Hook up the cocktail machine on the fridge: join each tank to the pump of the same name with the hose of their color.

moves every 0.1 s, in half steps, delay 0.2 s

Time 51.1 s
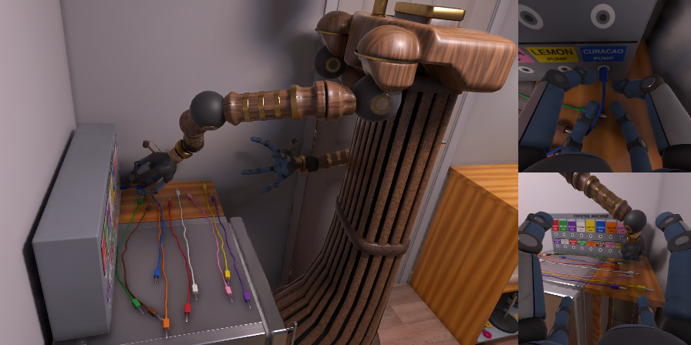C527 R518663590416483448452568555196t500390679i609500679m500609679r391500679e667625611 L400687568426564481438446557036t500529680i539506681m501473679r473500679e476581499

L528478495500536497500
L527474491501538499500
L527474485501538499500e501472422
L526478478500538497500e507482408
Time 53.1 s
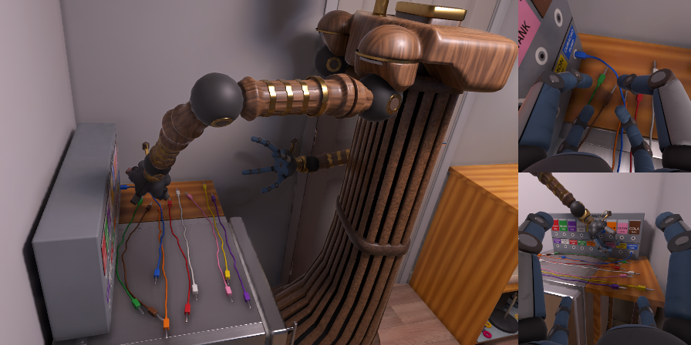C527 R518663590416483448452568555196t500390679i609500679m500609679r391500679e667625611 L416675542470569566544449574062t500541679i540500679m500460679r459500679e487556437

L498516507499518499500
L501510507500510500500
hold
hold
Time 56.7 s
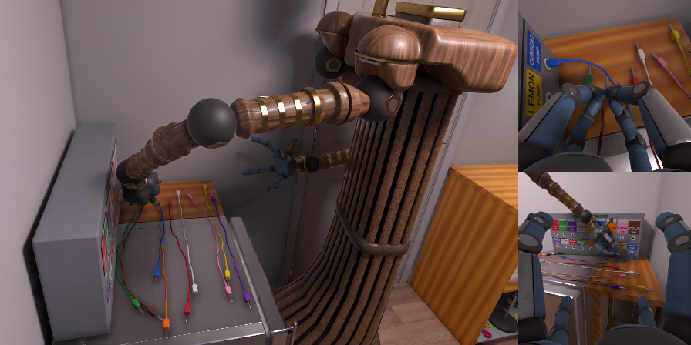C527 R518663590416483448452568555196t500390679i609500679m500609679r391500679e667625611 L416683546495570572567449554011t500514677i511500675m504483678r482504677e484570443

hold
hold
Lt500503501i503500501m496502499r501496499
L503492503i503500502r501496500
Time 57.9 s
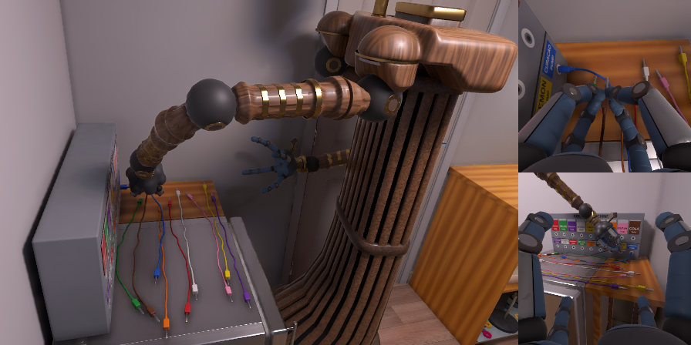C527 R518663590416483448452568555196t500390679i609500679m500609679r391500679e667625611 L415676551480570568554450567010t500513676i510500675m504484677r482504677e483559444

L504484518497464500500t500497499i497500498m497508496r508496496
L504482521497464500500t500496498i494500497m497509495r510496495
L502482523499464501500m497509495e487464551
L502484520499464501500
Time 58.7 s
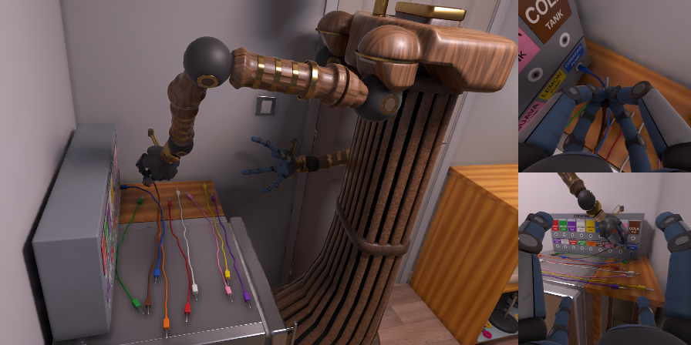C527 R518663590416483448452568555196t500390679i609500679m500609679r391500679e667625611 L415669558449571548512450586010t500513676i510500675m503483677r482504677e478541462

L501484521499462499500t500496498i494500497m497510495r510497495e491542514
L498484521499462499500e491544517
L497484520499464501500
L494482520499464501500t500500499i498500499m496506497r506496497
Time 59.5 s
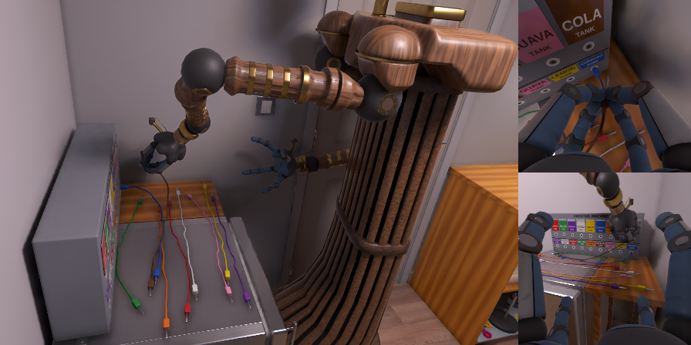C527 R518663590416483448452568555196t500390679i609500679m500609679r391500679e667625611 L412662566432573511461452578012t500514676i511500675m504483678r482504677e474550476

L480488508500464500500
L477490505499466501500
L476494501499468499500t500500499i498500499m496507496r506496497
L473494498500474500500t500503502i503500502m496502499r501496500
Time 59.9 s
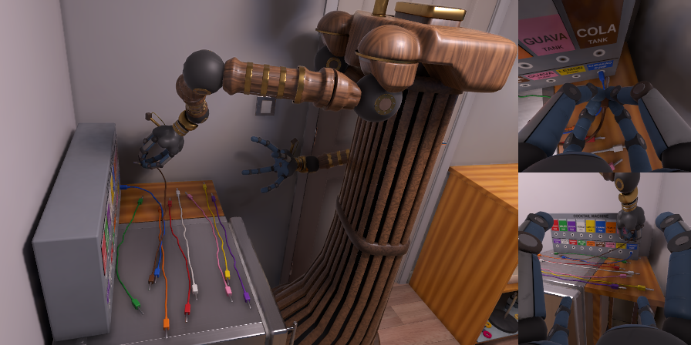C527 R518663590416483448452568555196t500390679i609500679m500609679r391500679e667625611 L408660568432573491440452564010t500513676i511500675m504484678r482504677e473553488

L472494494499482501500r501496499
L478496491500492500500t500501500i500500499m496505497r505497497
L490496496t500496498i495500497m496509495r510497495
Le500496506
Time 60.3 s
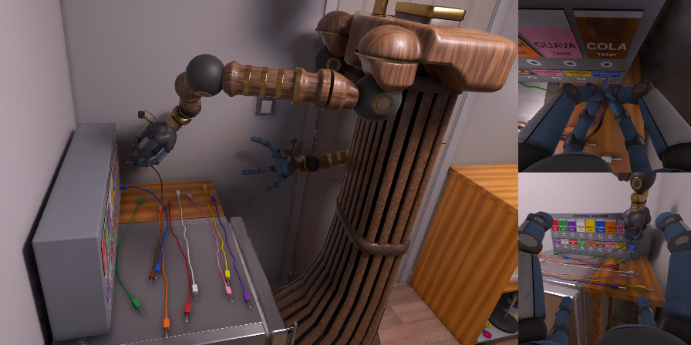C527 R518663591416483448452568555196t500390679i609500679m500609679r391500679e667625611 L402659568436573477428453551014t500516677i512500676m504483678r480503678e473557496

L503498500i496500498
Lt500500499i498500499m496507496r507497496
Lt500503501i503500502m496502499r502497499
hold
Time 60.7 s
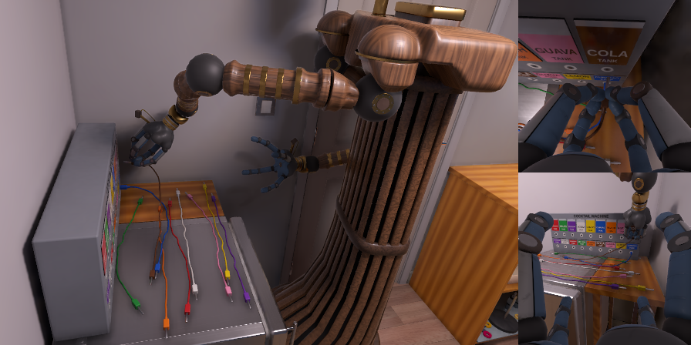C527 R518663590416483448452568555196t500390679i609500679m500609679r391500679e667625611 L400659567436573477428453550010t500513676i511500675m504484677r482503678e473557497

Lt500500501i500501500m496505498r505497498
Lt500496498i495500497m497509495r510497495
L500498497501498499500
L492496494502492490500
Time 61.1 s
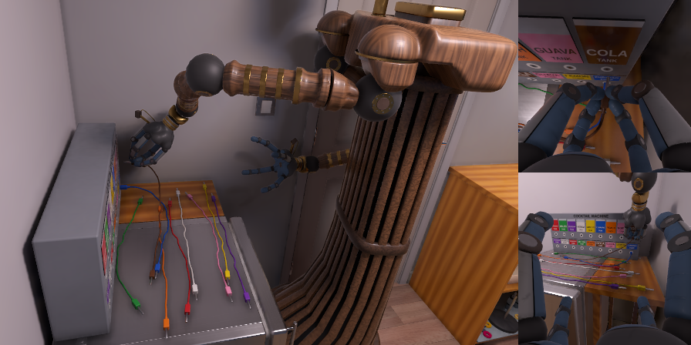C527 R518663591416483448452568555196t500390679i609500679m500609679r391500679e667625611 L400659567436573477428453550013t500516677i512500676m503483678r481503678e473557497

L482494492503488483500t500499499
L479494492505492485500
L483498491
L487504493
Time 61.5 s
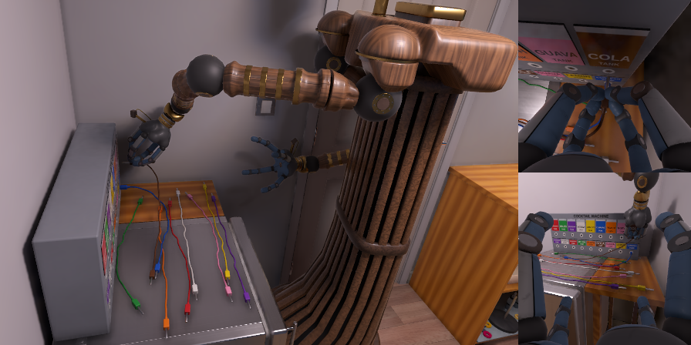C527 R518663591416483448452568555196t500390679i609500679m500609679r391500679e667625611 L398659567443578475422457546010t500513676i511500675m504484677r482503677e473558497

L493508496498502504500
L493506496497500511500
L492504494495500515500
L494502494497500514500
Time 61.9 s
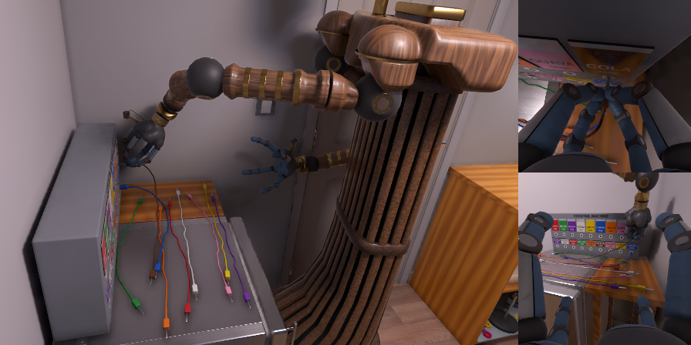C527 R518663590416483448452568555196t500390679i609500679m500609679r391500679e667625611 L395660566445580475420459545010t500513676i511500675m504484677r482503677e473559498

L497498497497500511500
hold
L500498497
hold
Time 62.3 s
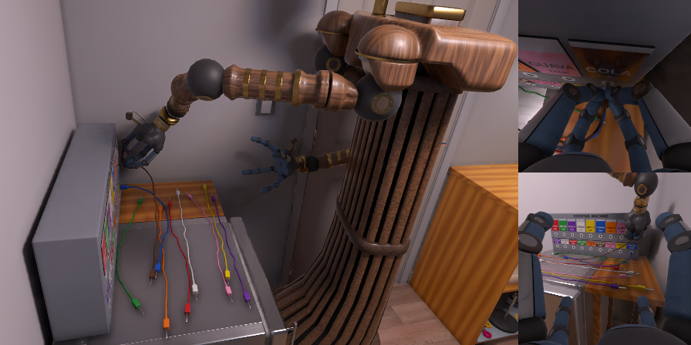C527 R518663591416483448452568555196t500390679i609500679m500609679r391500679e667625611 L393661565438574473425453546010t500513676i510500675m504484677r482503677e474560499

Lt500503502i504500502m496502500r502497500
hold
Lt500502501i502500501m496503499r503497499
Lt500498498i496500497m497509495r508498495
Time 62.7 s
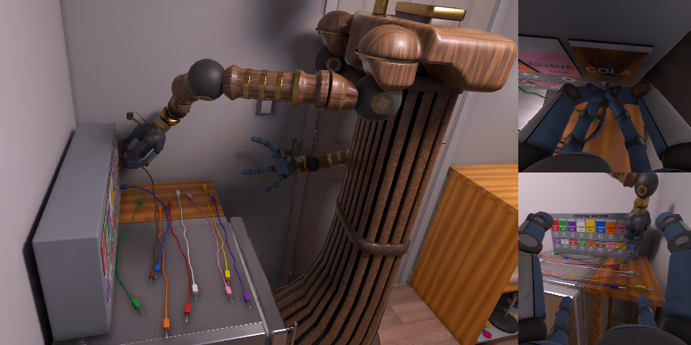C527 R518663591416483448452568555196t500390679i609500679m500609679r391500679e667625611 L393661565437573473425452546011t500514676i511500675m504483678r481503678e474561499

L500500497t500492496i489500493m497516491r516498491
L497502497t500487492i481500487m497525484r524498485
L496502496t500486492i480500487m496527482r526497483
L494500494t500493496i487501493m496519489r518496490
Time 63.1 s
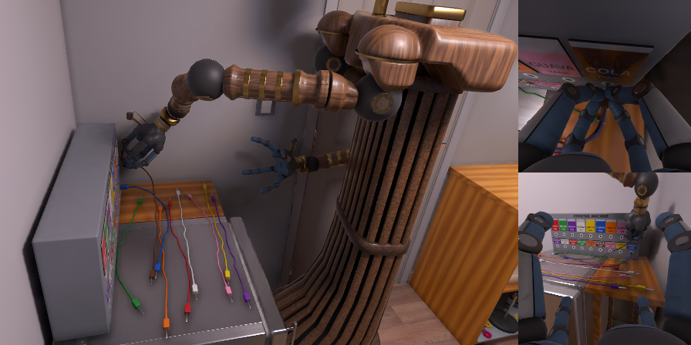C527 R518663591416483448452568555196t500390679i609500679m500609679r391500679e667625611 L393661565437573473425452546010t500513675i510500674m504483678r482503677e474561499

L493500496t500489493i481501487m496526483r525495484
L492502494
L493502496m496526482
hold
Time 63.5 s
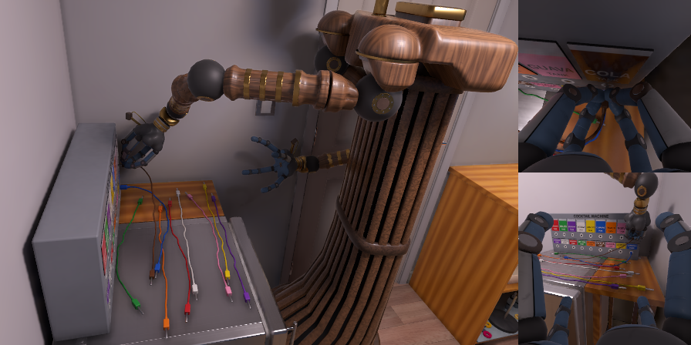C527 R518663591416483448452568555196t500390679i609500679m500609679r391500679e667625611 L392661565437572473425452547006t500511674i509499674m504485677r483504677e474561500

Li481502487
hold
hold
Lr525494484
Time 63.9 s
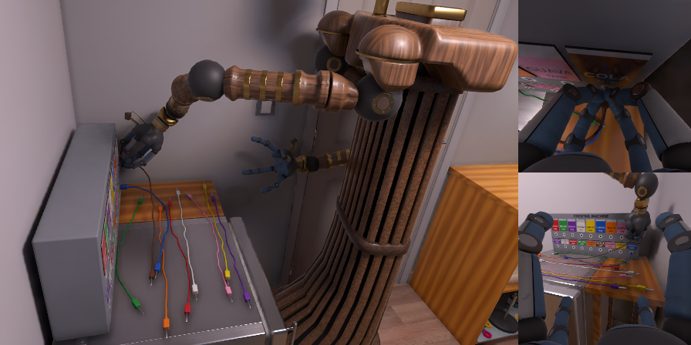C527 R518663591416483448452568555196t500390679i609500679m500609679r391500679e667625611 L391661565436572473426452547006t500510674i509499674m504485677r483505676e474561500

hold
Lt500492494i485502490m497520487r519496488
L502502496t500497498i495501497m499507496r507498496
Lt500501500i501500500m500499500r499500500
L502500496t500501500i501500500m500499500r499500500
L502498496t500502500i502500500m499499500r498500500
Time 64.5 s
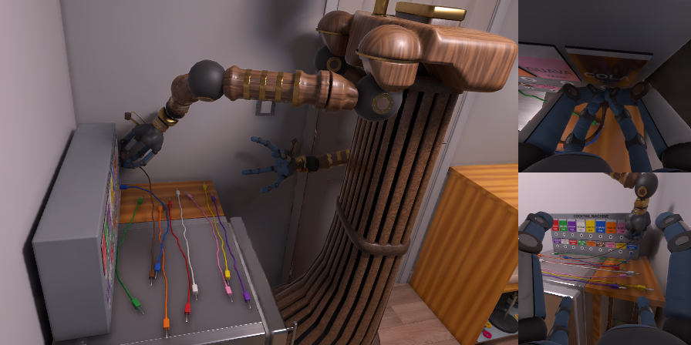C527 R518663591416483448452568555196t500390679i609500679m500609679r391500679e667625611 L391661565436572473426452547007t500511674i509499674m504484677r483505677e474561500

L502496496t500502500i502500500m499498500r498499500e500494503
L506496497501500501500i502500500r498499500
L522504506498506507500t500507501i508501502m499495500r493497501
L539512512497512511500t500505504i506501505m496501501r495494502
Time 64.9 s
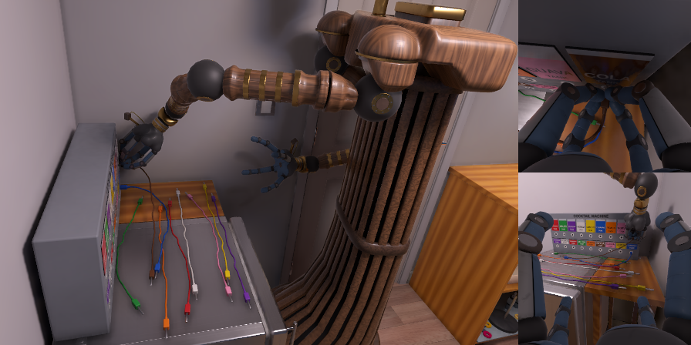C527 R518663591416483448452568555196t500390679i609500679m500609679r391500679e667625611 L391661564437572473425452546012t500513675i511499674m504482678r481505677e474561500

L548514515497514514500t500502504i504501504m496503501r496495502
L545510512497514514500t500500503m498503501r497498502
L531506509t500502500i501500500m500505500r499500500
L513502502500502503500t500498499i496500499m500503499r504500499
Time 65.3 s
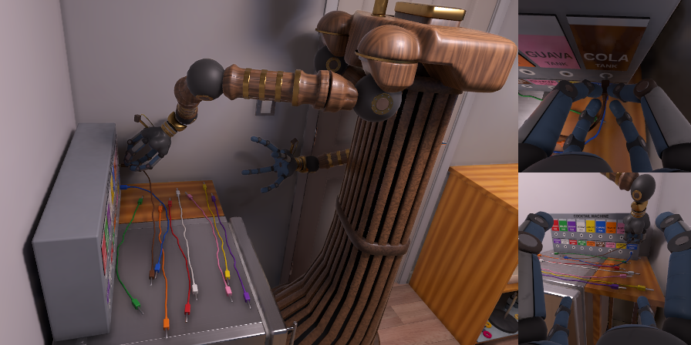C527 R518663590416483448452568555196t500390679i609500679m500609679r391500679e667625611 L397663567429567476433448552020t500520679i519500679m500481679r475500678e474560499

Lt500497499m499503498
L500498497t500498500i499500500m499502500r501500500
L492498494t500496501i498500501r505500501
L485498493r503500501e500496506
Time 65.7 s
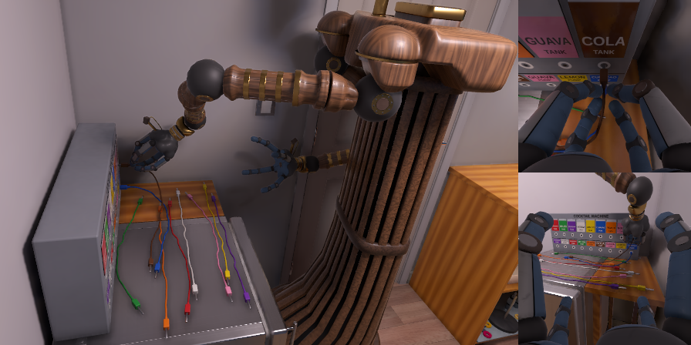C527 R518663591416483448452568555196t500390679i609500679m500609679r391500679e667625611 L401664568426564479437445555013t500518678i517500678m501485678r477500678e474561499

L482498492m500501500r505500500e500498506
L480494494r506500500
L476496489t500498499i499503499m500504498r503500498
L471496487i499504500r502500498
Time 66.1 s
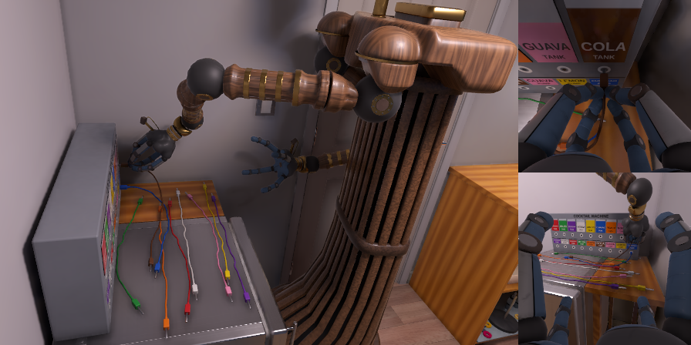C527 R518663590416483448452568555196t500390679i609500679m500609679r391500679e667625611 L398664568426564479437446555008t500513679i513497678m500485679r480500679e474560499

L468498484r500500499
L468498484
L476498487
Lt500501501m501505498r501500500
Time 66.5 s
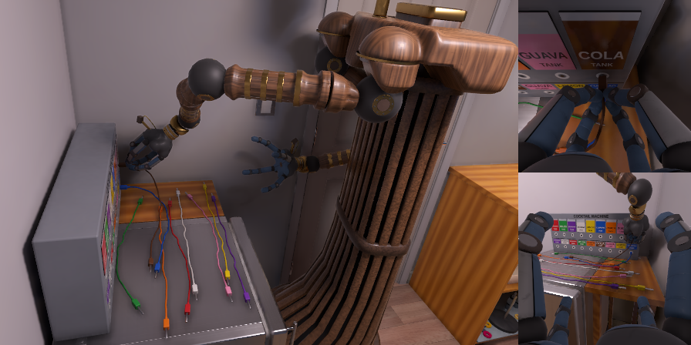C527 R518663591416483448452568555196t500390679i609500679m500609679r391500679e667625611 L395663567426564479437446556005t500510677i511494677m499486679r484500677e474561499

hold
Li500508501
L483502488t500502501i500507501
L502502493t500506502i504507502m501501499r498500500
L520504498t500512502i511507502m501494499r493500501
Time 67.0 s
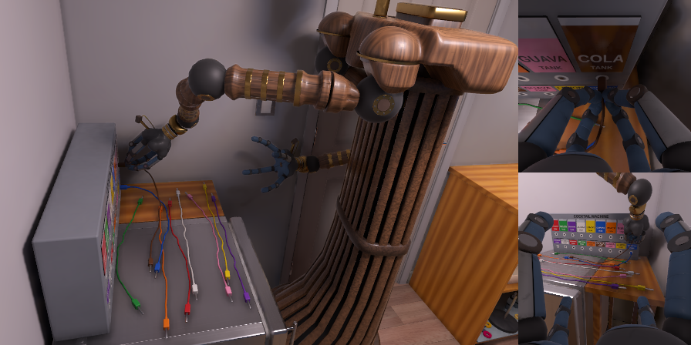C527 R518663591416483448452568555196t500390679i609500679m500609679r391500679e667625611 L395663567426564479437446556005t500509677i511492676m499485680r484500678e474561499

L527500502t500514501i514504502m501489499r490500501
L530494505500498500500t500512500i512502501m501489500r491500501
L528484506500494500500
L530478505500488500500
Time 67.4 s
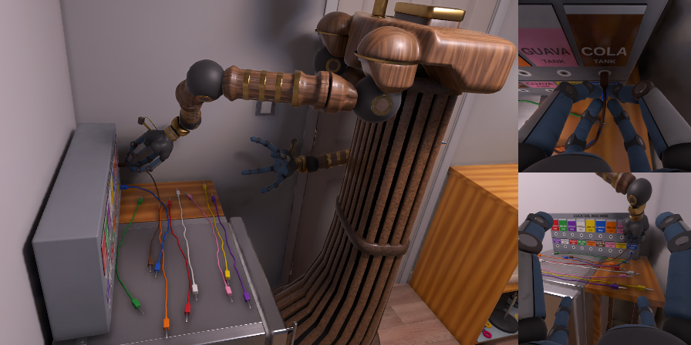C527 R517663590416483448452568555196t500390679i609500679m500609679r391500679e667625611 L397664567426564479437446555020t500520678i520499678m499480678r479500678e473561498

L537476495500482500500e500488517
Re496500501 L544474483500476500500e501486513
L546480462500470497500e500494503
Re499502501 L544492442500466497500e500502489
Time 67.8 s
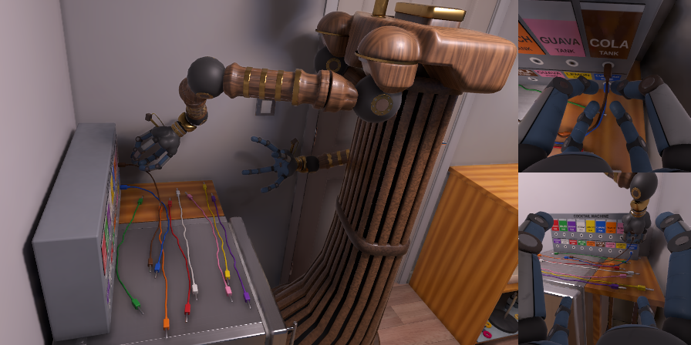C527 R518663591416483448452568555196t500390679i609500679m500609679r391500679e667625611 L404660568428564473432445550034t500527678i526499679m500474679r473500679e474559501

L539500427501464499500e496510479
L535506423501462499500e496514479
L529508420499462499500
L526512420499462499500
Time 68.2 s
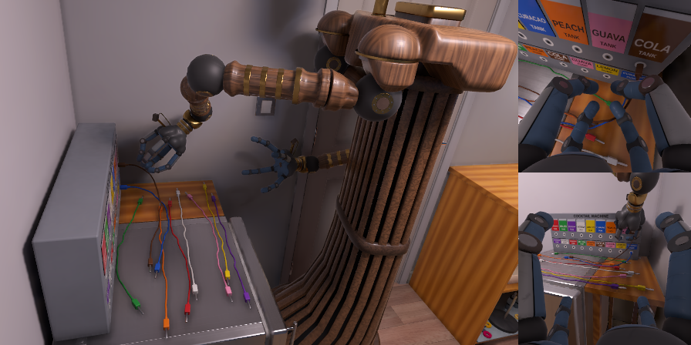C527 R518663590416483448452568555196t500390679i609500679m500609679r391500679e667625611 L414658556437565457422446531034t500527678i526499679m500473679r473500679e473558498

L525514421501462499500
L523516420501462499500
L522516419500464497500e501518466
L522516419500464497500t500503501i504501500m500496500r496500500e502516462
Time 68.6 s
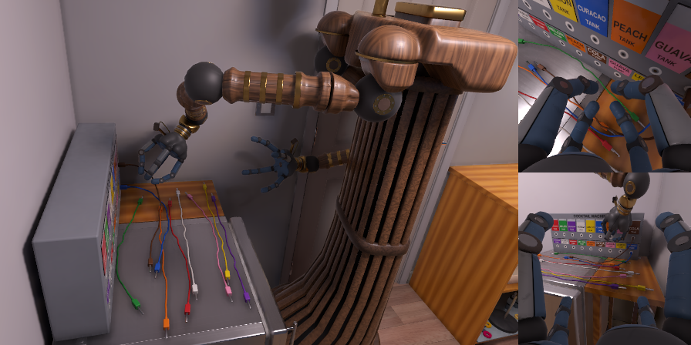C527 R518663591416483448452568555196t500390679i609500679m500609679r391500679e667625611 L420660538452566442416446508034t500527678i526499679m500473679r473500679e473562491

L522516421501464499500t500509501i509501500m500491500r491500500e502522462
L520518423500464500500t500513500i514500500m500486500r487500500e505522459
L520518420500464500500i511500500m500489500e507522455
L520518420501464499500e507522455
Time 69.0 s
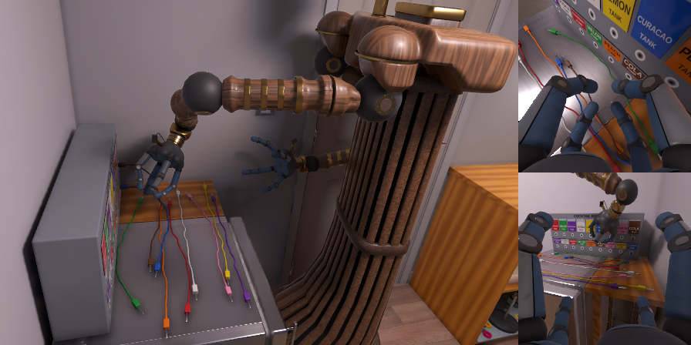C527 R518663590416483448452568555196t500390679i609500679m500609679r391500679e667625611 L425664520471568432416448484041t500531679i530500679m500470679r470500679e474566482

L520522420501464499500e508524456
L519522421501464499500e511524454
L519524424503464500500e511526456
L517526425501464501500e512528458
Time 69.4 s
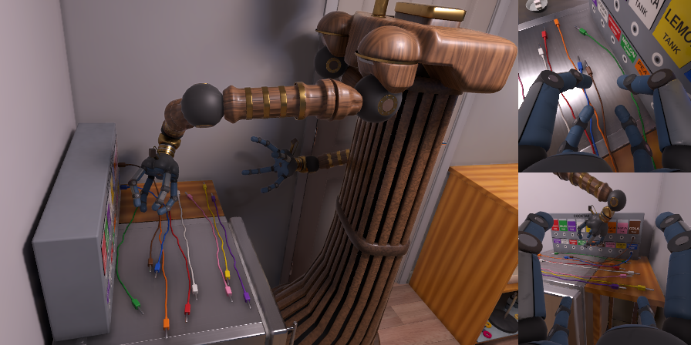C527 R518663590416483448452568555196t500390679i609500679m500609679r391500679e667625611 L430669503491568427424448461062t500541679i541500679m500459679r460500679e475570471

L516530433500468500500e512528466
L514532445500472500500
L509526463501478501500
L508520479500486500500
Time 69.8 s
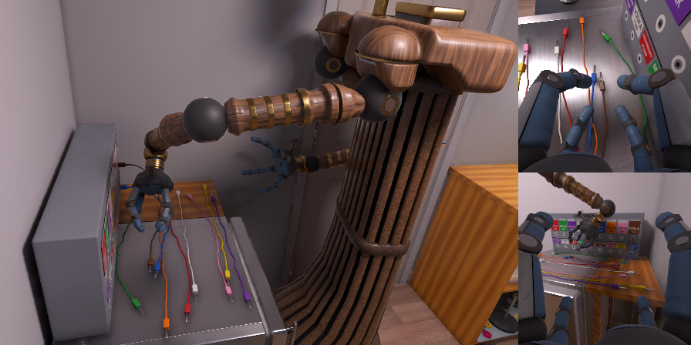C527 R518663590416483448452568555196t500390679i609500679m500609679r391500679e667625611 L434675486510569428437449441062t500541679i541500679m500459679r460500679e478576461

L504510493500494500500
hold
L501498501
hold
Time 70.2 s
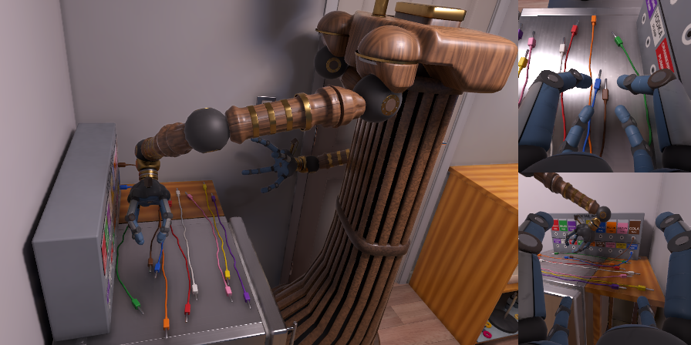C527 R518663590416483448452568555196t500390679i609500679m500609679r391500679e667625611 L436680481519569431445449434062t500541679i541500679m500459679r460500679e480580459

hold
hold
L501498499
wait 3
L505506487500502500500t500495500i495500500m500505500r505500500
L506516475t500490500i489500500m500511500
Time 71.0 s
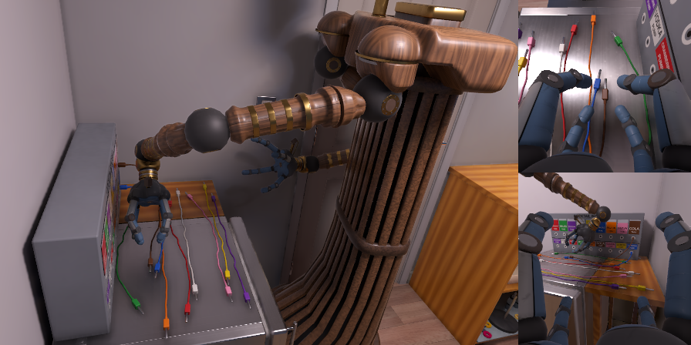C527 R518663590416483448452568555196t500390679i609500679m500609679r391500679e667625611 L436680481519569431445449434062t500541679i541500679m500459679r460500679e480580459

L509528469500504500500t500494500r505500500
L511538471t500496500i495500500m500505500r505500500
L506542480500504500500t500497500i498500500m500502500r505500500
L500538492i497500499m500503499r503500499e501518510
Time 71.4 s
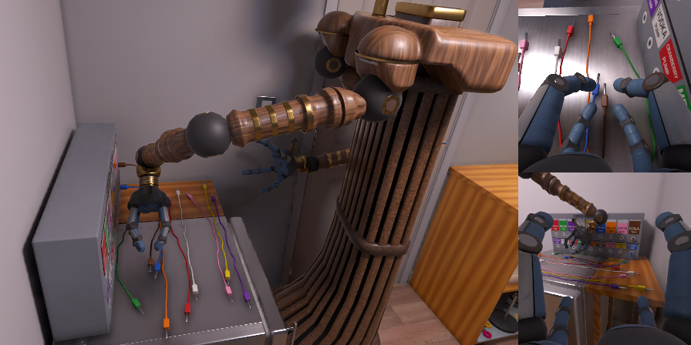C527 R518663590416483448452568555196t500390679i609500679m500609679r391500679e667625611 L437685475517569430443449435045t500533679i532500679m500468679r465500679e481582456

L486522497t500495498i491500497m500509497r507500497
L475506497t500499500i499500500m500501500r502500500
L482500495t500501501i502500501m500498501
hold
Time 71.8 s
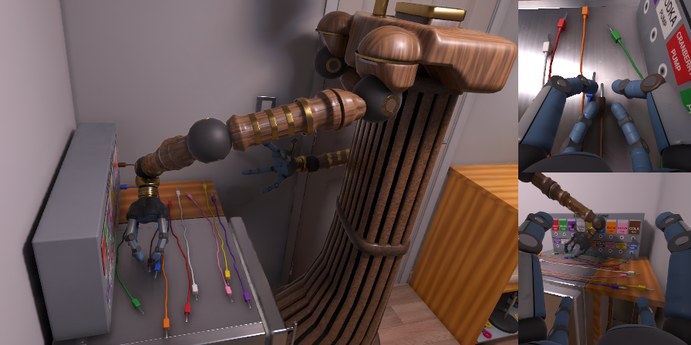C527 R518663590416483448452568555196t500390679i609500679m500609679r391500679e667625611 L435692473517569430442449436035t500528678i526500677m500474677r471500677e481586457

L506504500m499496502
L510512502t500497500i498500500m499500501r502500500
L508514503t500491500i492500500m499506501r508500500
L503510503t500488500i488500500m499512500r512500500
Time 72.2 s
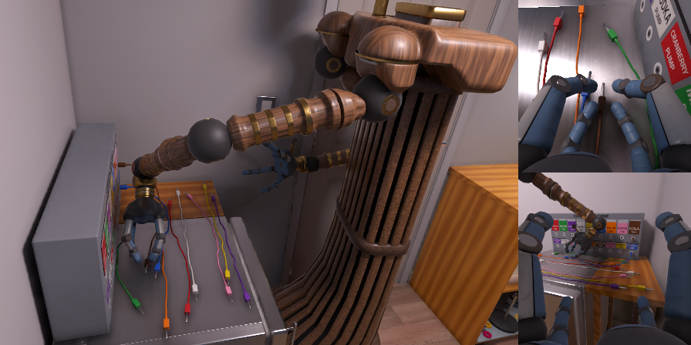C527 R518663590416483448452568555196t500390679i609500679m500609679r391500679e667625611 L434692473517569430442449436039t500530679i529500679m501472678r470500679e481587458

L501508504t500489500i488500500m500512500r512500500
L501504504t500496498i495500498m500505498r505500498
L501502504t500493497i491500496m499510495r510499495
Lt500492496i489500494m498514493r514498493
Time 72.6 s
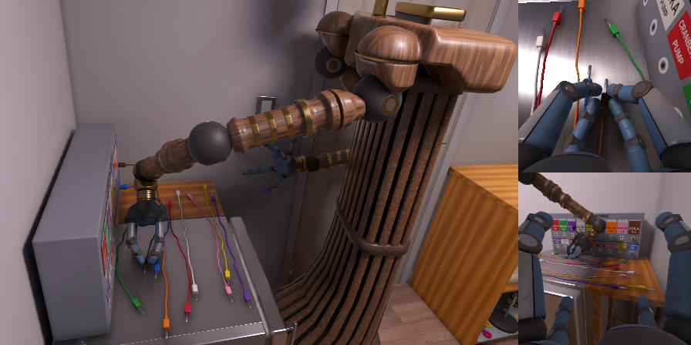C527 R518663590416483448452568555196t500390679i609500679m500609679r391500679e667625611 L434695473516569430442449436019t500518679i519500679m501480680r479501680e482589459

hold
Lm496511495r511496495
L501492501
L503482503
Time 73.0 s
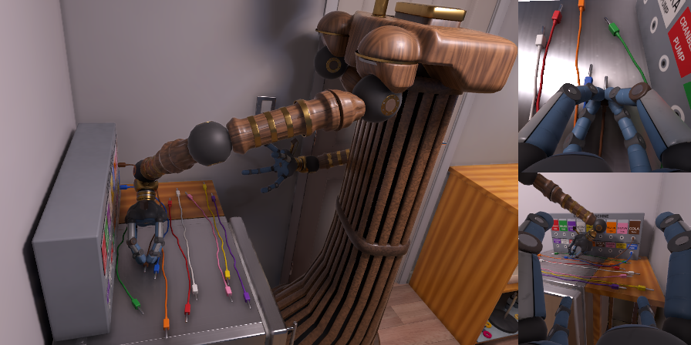C527 R518663590416483448452568555196t500390679i609500679m500609679r391500679e667625611 L434696474516569430442449436008t500512676i511500675m505484678r484505678e482589460

L501472504
L500464508
L498458510e494472500
L498454510
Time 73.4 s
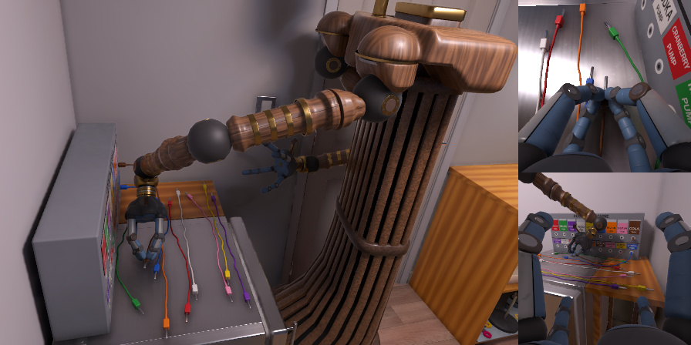C527 R518663590416483448452568555196t500390679i609500679m500609679r391500679e667625611 L434691475516569430442449436008t500512676i511500675m505484678r484505678e481587459

L501464507
L501478504
L501488501
hold
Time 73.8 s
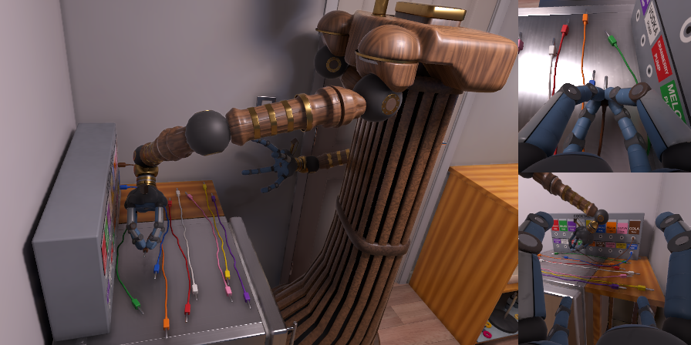C527 R518663590416483448452568555196t500390679i609500679m500609679r391500679e667625611 L434683477516570430442449436008t500512676i511500675m505484678r484505678e480582458

hold
hold
hold
L501494504500504500500
L503488509500512500500
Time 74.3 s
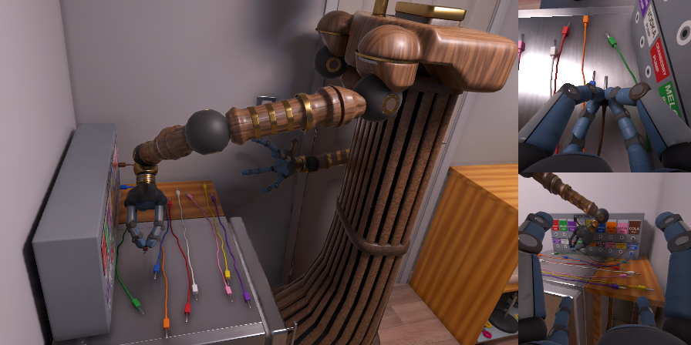C527 R518663590416483448452568555196t500390679i609500679m500609679r391500679e667625611 L434683477516569430442449436008t500512676i511500675m505484678r484505678e480581458

L502488520500522500500
L502490531503528500500
L502492540503532500500e493478510
L503494541501536501500
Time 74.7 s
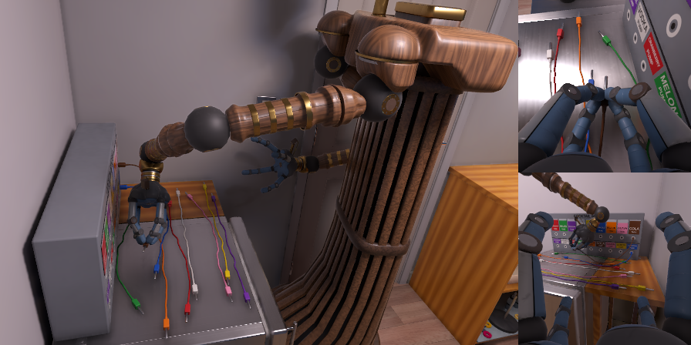C527 R518663590416483448452568555196t500390679i609500679m500609679r391500679e667625611 L433681479510569429437449442008t500512676i511500675m505484678r484505678e480579457

L503498544500536500500
L502498542501536499500
L502498542503536500500
L500498541503536500500
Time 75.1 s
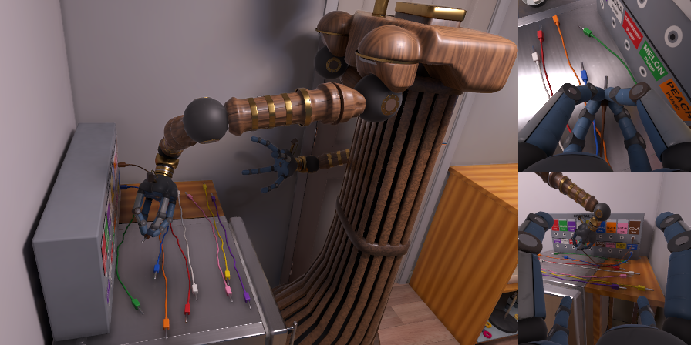C527 R518663590416483448452568555196t500390679i609500679m500609679r391500679e667625611 L433680490488570430422450463008t500512676i511500675m505484678r484505678e478575459

L500500541501538499500e494480514
L499500540501538499500
L498500541503536500500
L496500540503536500500
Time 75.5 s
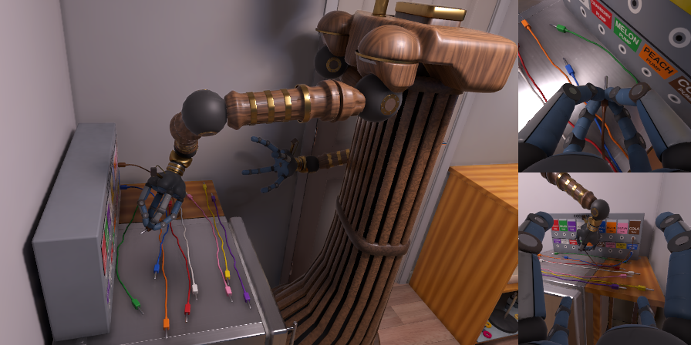C527 R518663590416483448452568555196t500390679i609500679m500609679r391500679e667625611 L432680499469571437414451486008t500512676i511500675m505484678r484505678e477571462

L495500538501536499500
L493502537501536499500
L488502536503536500500
L481502532503538500500
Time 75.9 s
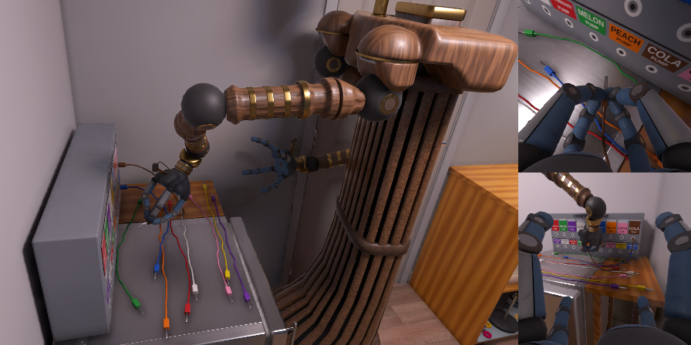C527 R518663590416483448452568555196t500390679i609500679m500609679r391500679e667625611 L430681508454572448413452510008t500512676i511500675m505484678r484505678e477567463

L474504522501538499500
L469506511501536499500e509506466
L466506499501534499500e514512454
L470506492503530500500
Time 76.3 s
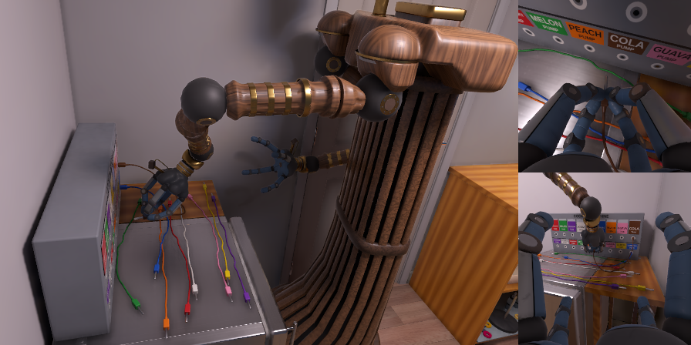C527 R518663590416483448452568555196t500390679i609500679m500609679r391500679e667625611 L424682516442573464419452534008t500512676i511500675m505484678r484505678e477564462

L478504491501522501500e511500468
L486502494500514500500e509504472
L494500497500508500500e506506483
hold
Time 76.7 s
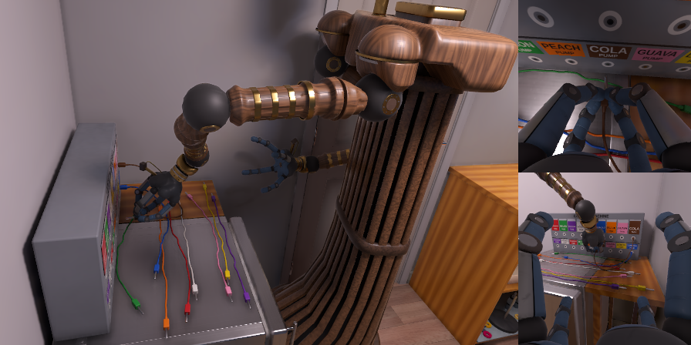C527 R518663590416483448452568555196t500390679i609500679m500609679r391500679e667625611 L418683515437573475426452548008t500512676i511500675m505484678r484505678e479565454

L501498499501500501500
L501498499
L499498499501500499500
L487494495502496493500
